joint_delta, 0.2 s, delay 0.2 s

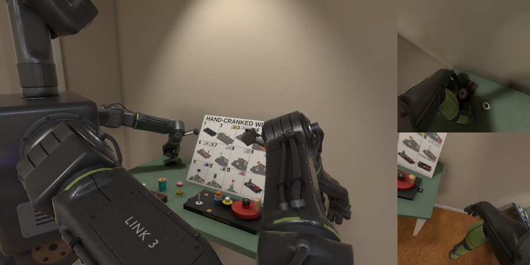R joints 40 76 -29 125 64 -79 42, 433 -331 968, -1 0 -100, 100 1 -1, 96, tips 15 -12 123, 21 106 124, 4 106 125, -13 107 122, -28 104 102. L joints 76 50 -93 62 51 -79 103, 560 512 805, 0 0 -100, -15 -99 0, 29, tips 16 -16 107, 16 -78 107, 6 -44 74, -10 -40 66, -21 -39 59. Torso joints 380. Base. Camera 17 -589 1264, 52 82 -24, 85 -53 -1

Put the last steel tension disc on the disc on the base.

Rt500500500i500500500r500500500l500500500 L500500500500500500500490t500494500i501509500m500500500r500500500l500500500 B500500500
